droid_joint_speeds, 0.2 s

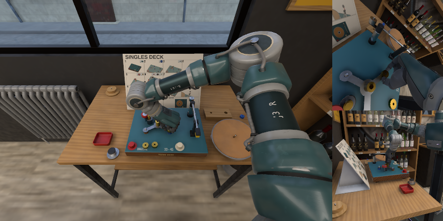R joints 107 25 -120 104 -81 102 -3, 462 -129 882, 0 0 -100, -26 -96 0, 10, tips 15 29 124, 15 64 125, 7 44 63, -10 42 56, -22 41 51. Torso joints 624. Base. Camera 132 -24 1347, 68 -18 -71, -26 -97 0

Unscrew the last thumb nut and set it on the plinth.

[0.17, 0.20, -0.10, 0.76, -1.04, -0.29, -1.25, 1.00, 0.000, 0.000, 0.000, 0.000, 0.000, 0.000, 0.000, 0.000, 0.000, 0.000, 0.000, 0.000, 0.000, 0.000, 0.000, 0.000, 0.000, 0.000, 0.00]
